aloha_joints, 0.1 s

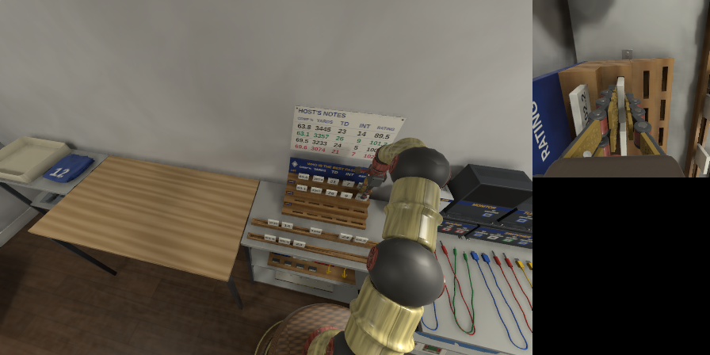R joints 30 42 24 64 0 50 77, 660 -364 147, 2 -1 -100, -96 29 -2, 9. Torso joints 281. Base. Camera 59 180 992, 67 -5 -74, -8 -100 0
[0.526, 0.724, 0.410, 1.115, 0.002, 0.866, 1.343, 0.07, 0.281, 0.000, 0.000, 0.000]

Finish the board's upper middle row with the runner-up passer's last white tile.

[0.526, 0.733, 0.416, 1.114, 0.002, 0.850, 1.343, 0.00, 0.281, 0.000, 0.000, 0.000]
